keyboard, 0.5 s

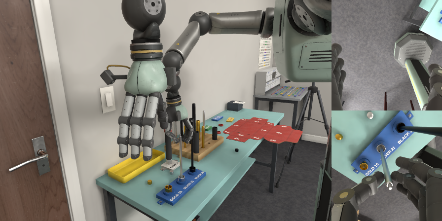R 43 341 825, 12 99 2, 97 -12 19, 9, tips 0 -13 145, 23 22 147, 0 14 146, -23 22 147. L -36 157 408, 0 100 0, 32 0 95, 126, tips 0 76 145, 23 -74 147, 0 -74 147, -23 -74 147. Base. Camera 524, -1 26 97, 100 4 0

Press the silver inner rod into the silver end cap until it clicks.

R> f10 j2 z40 thumb 0 -21 0 index 0 16 0 middle 0 18 1 ring 0 16 0
